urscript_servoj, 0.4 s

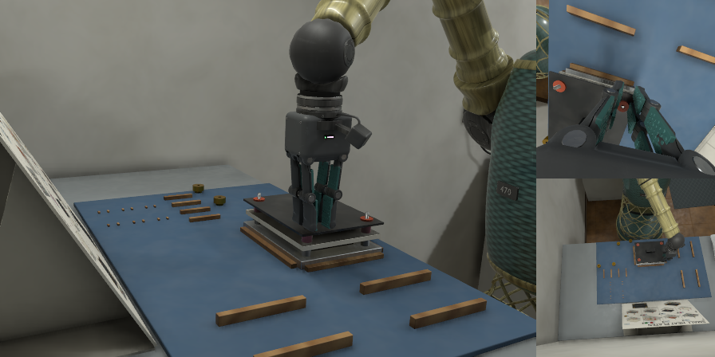R joints 144 -13 35 88 -13 -57 -58, 696 194 93, -1 0 -100, 98 20 -1, 19. Torso joints 420. Base. Camera 990 931 342, -28 -93 -24, -96 28 3
servoj([2.5213, -0.2207, 0.6164, 1.5394, -0.2249, -0.9941, -1.0209])
rq_move(213)
set_torso([0.420])
set_base([0.000, 0.000, 0.0000])

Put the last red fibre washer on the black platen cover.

servoj([2.5169, -0.2225, 0.6145, 1.5413, -0.2262, -0.9880, -1.0203])
rq_move(218)
